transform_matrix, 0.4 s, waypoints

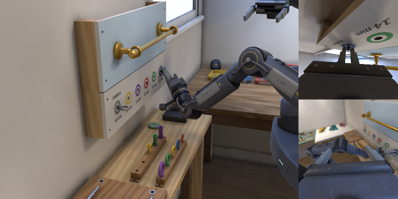R 223 -210 458, 53 77 -35, 82 -58 -2, 110. L 581 -299 229, 48 -74 48, 18 62 77, 14. Camera 519 1079 638, 9 -93 -36, -100 -9 -3
right matrix: 0.216 0.817 0.535 0.223 0.272 -0.576 0.771 -0.210 0.938 -0.021 -0.346 0.458; gripper: 0.110
left matrix: 0.862 0.175 0.476 0.581 0.282 0.616 -0.736 -0.299 -0.422 0.768 0.481 0.229; gripper: 0.014

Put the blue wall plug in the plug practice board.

right matrix: 0.215 0.817 0.535 0.223 0.272 -0.576 0.770 -0.210 0.938 -0.020 -0.347 0.458
left matrix: 0.741 0.177 0.648 0.581 0.430 0.616 -0.660 -0.300 -0.516 0.767 0.381 0.230; gripper: 0.029
